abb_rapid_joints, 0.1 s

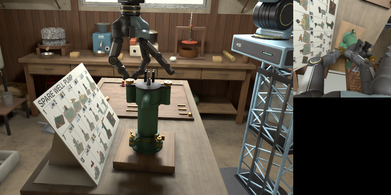R joints -11 39 13 91 -11 51 -148, 744 244 1174, 0 -1 -100, -100 7 0, 9, tips 0 -17 175, 30 125 157, 0 15 178, -30 125 157. Torso joints 707. Base. Camera 859 985 1392, -21 -90 -37, -98 21 2
MoveAbsJ [-10.8,39.0,13.0,91.3,-11.0,50.9,-148.0], vmax, fine, tool0;
g_MoveTo 8.7;
Set_thumb [0.0,-16.7,175.5];
Set_index [30.3,124.6,157.0];
Set_middle [0.0,15.4,178.2];
Set_ring [-30.3,124.8,156.7];
Set_torso [707.1];
Set_base [0.0,0.0,0.0];

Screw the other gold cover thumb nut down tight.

MoveAbsJ [-7.3,39.7,17.6,91.3,-14.0,51.3,-162.0], vmax, fine, tool0;
Set_thumb [0.0,-17.0,175.6];
Set_index [30.3,125.0,156.7];
Set_middle [0.0,15.0,178.0];
Set_ring [-30.3,124.4,157.2];
